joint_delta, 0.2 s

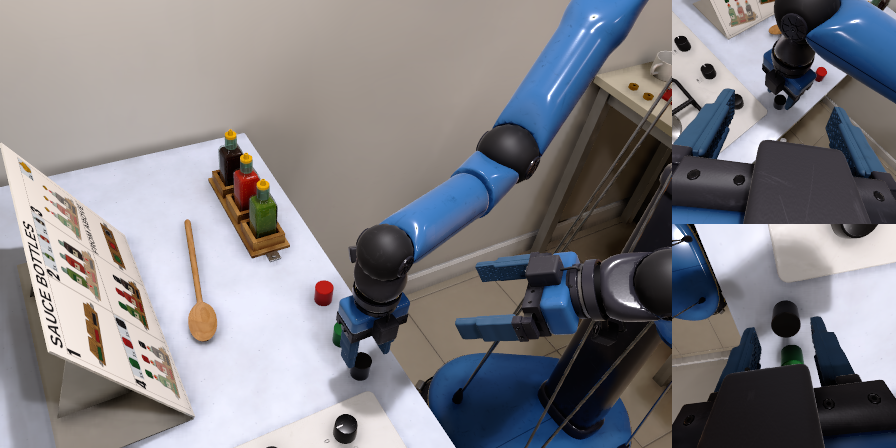R joints -19 39 58 0 -97 -70, 623 -25 60, -1 0 -100, 100 -2 -1, 52. L joints 2 12 125 42 -95 -34, 549 86 272, 51 -65 -57, -79 -62 0, 94. Torso joints 793. Base. Camera 998 424 876, -40 -61 -69, -88 48 8

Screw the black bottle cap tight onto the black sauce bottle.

R500500500499500498500 L500500499501500500500 B500500500
